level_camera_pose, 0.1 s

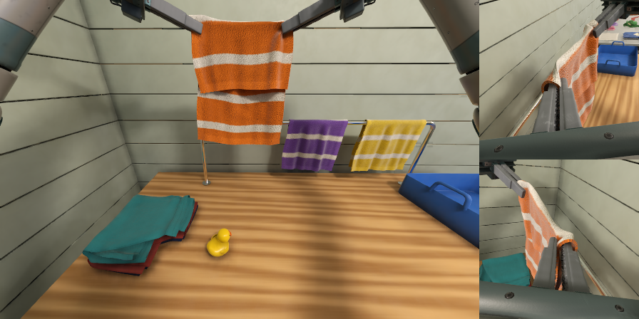R 127 -135 531, -84 32 43, 46 0 89, 9. L -113 -134 531, 84 32 43, 45 1 -89, 3. Base. Head 0 25. Camera 517, 0 43 90, 100 0 0
R532466383416532543546500589009 L472466383584532543545501411003 B500500500 E500500

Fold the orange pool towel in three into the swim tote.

R532468372415535538541500591007 L472468372586535537540500408000
